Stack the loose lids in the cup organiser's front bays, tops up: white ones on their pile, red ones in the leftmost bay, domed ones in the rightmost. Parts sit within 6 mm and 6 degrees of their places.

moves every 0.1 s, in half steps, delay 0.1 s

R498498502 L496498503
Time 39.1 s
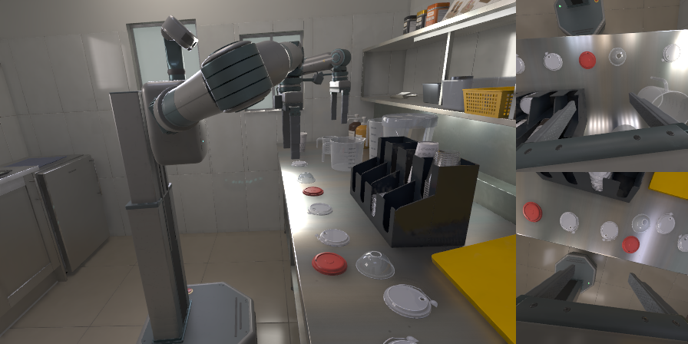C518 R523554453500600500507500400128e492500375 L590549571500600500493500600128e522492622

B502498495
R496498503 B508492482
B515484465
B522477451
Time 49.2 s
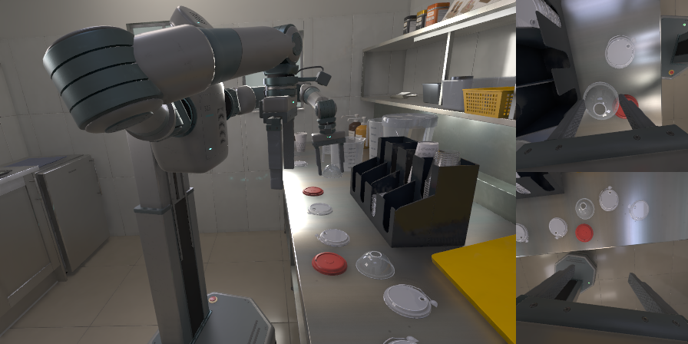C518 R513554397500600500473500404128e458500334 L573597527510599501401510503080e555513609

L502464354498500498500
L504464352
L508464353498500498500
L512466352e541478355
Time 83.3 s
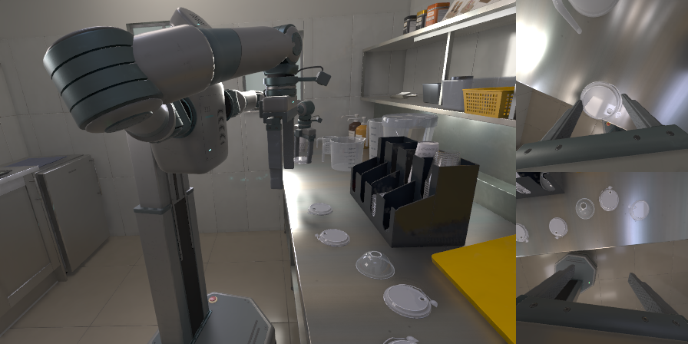C518 R513554397500600500473500404128e458500334 L553601599496599510541511409093e500523653

L505476350498574500500
L510474351498574502500
L514474352498574502500e639470414
L520474351500576500500
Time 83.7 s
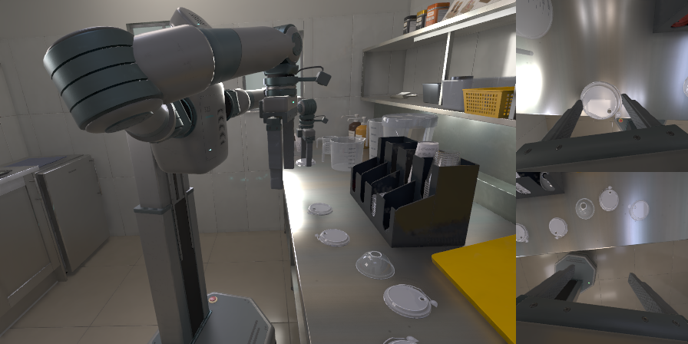C518 R513554397500600500473500404128e458500334 L555597575500599511499511401093e522519642

L526474352500576500500
L531474353500576500500
L535476354500574500500e615472376
L539476355500574500500e603470376
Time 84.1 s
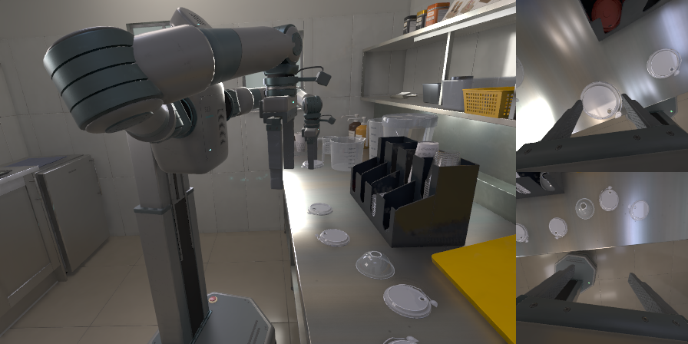C518 R513554397500600500473500404128e458500334 L560593551504599511458512410093e544514624

L543476356500574498500e592474373
L546474358500574498500e580476373
L548476357500574498500e570480375
L548476357498574498500e559480373
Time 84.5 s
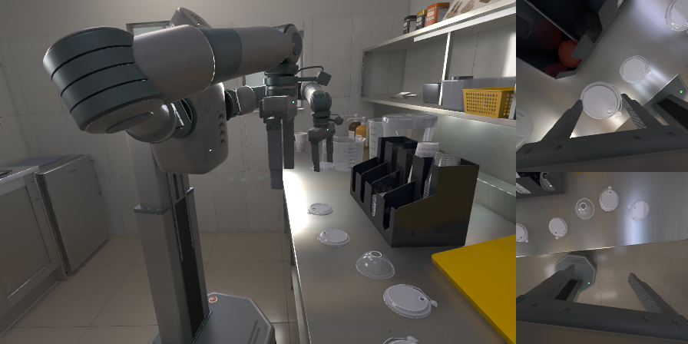C518 R513554397500600500473500404128e458500334 L567589527509599509425512436093e558510603

L548476357498572498500
L548474357500570498500
L546474358500564498500
L548476357498556498500
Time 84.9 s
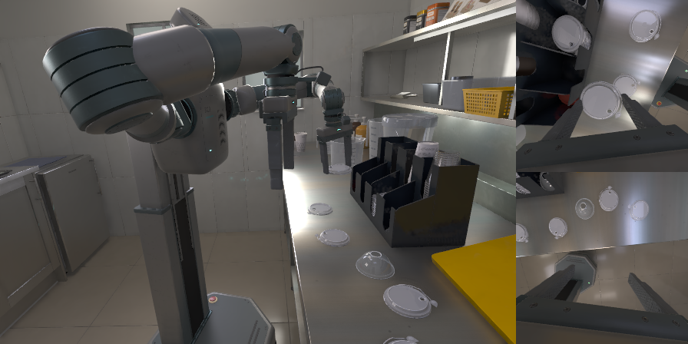C518 R513554397500600500473500404128e458500334 L576586504512599505405512471093e567507582

L558478365498546498500
L570480375498536498500
L588484402500526498500
L598490431500518498500
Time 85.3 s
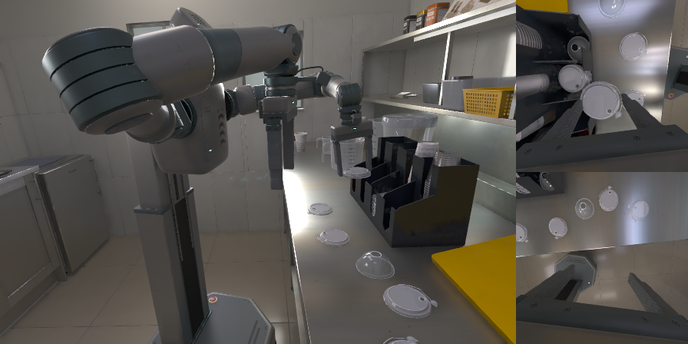C518 R513554397500600500473500404128e458500334 L586582482512599501401512496093e570507563

L596496462
L587498484e502506469
L565500497
L544500503
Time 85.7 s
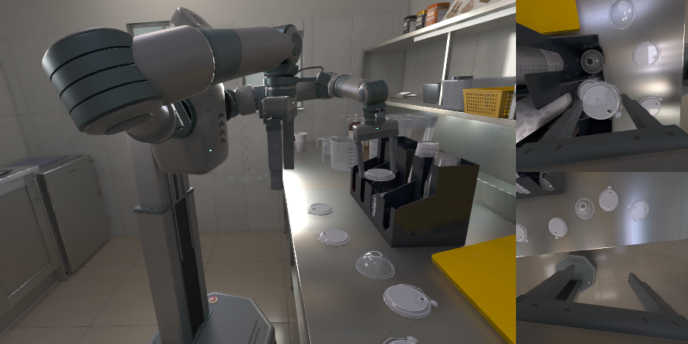C518 R513554397500600500473500404128e458500334 L601582474512599501401512502093e571508556

L523498503
L511498504498500498500
hold
hold
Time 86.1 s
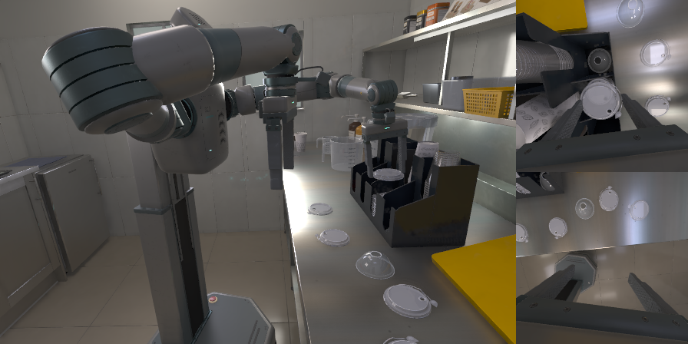C518 R513554397500600500473500404128e457500334 L606582474513599500401513502093e571508556

L498498502500500498500
hold
hold
hold
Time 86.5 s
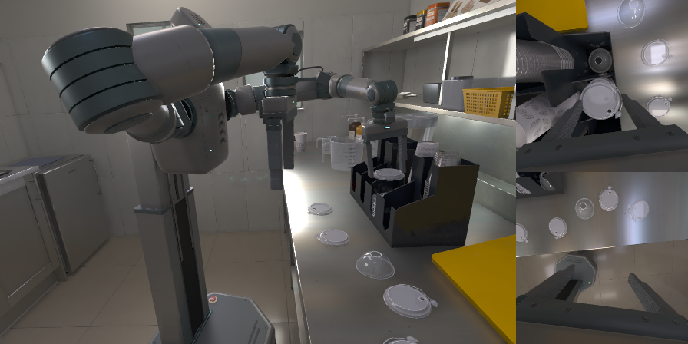C518 R513554397500600500473500404128e457500334 L606582474514599500401514502093e571508556

hold
hold
L497500507
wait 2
L499498504
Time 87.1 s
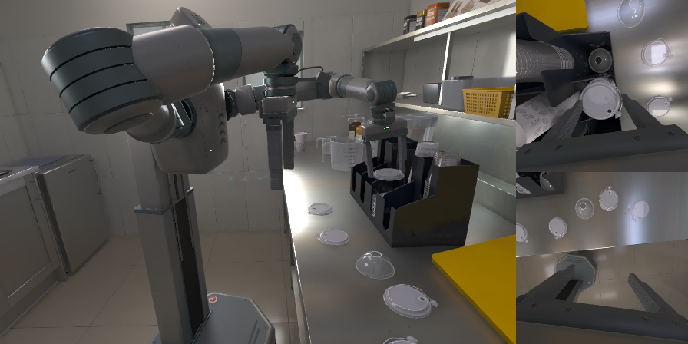C518 R513554397500600500473500404128e457500334 L606582475514599500401514502093e571508556

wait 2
L501506504
L505516503
L507528503
L509536502
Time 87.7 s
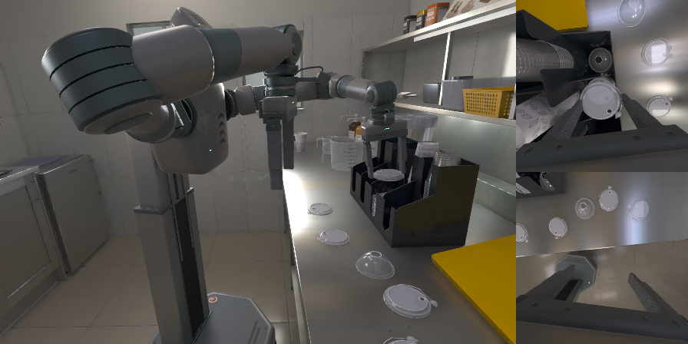C518 R513554397500600500473500404128e457500334 L606584475514599500401514502093e571510556

L509546502
L507552503
L505556503
L503556504
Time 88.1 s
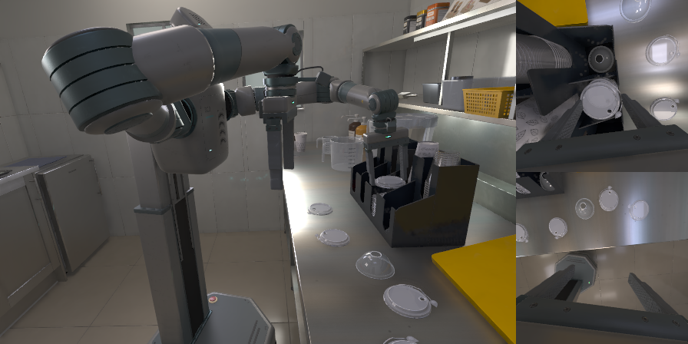C518 R513554397500600500473500404128e457500334 L608591475513599500401513502093e572514555

L503550504
L500542502
L500530502
L500518502
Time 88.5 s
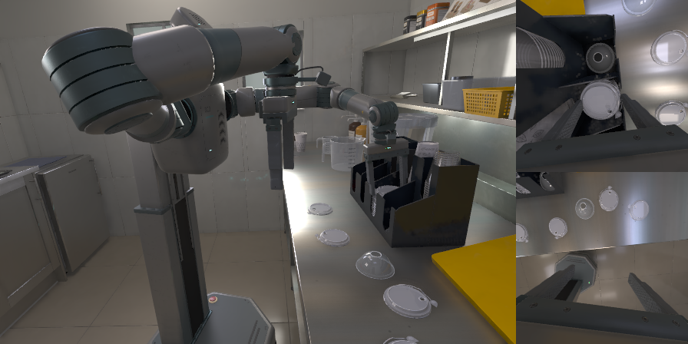C518 R513554397500600500473500404128e457500334 L608600475513599500401513502093e572519555

L498510502
L498504502500500500503
hold
hold
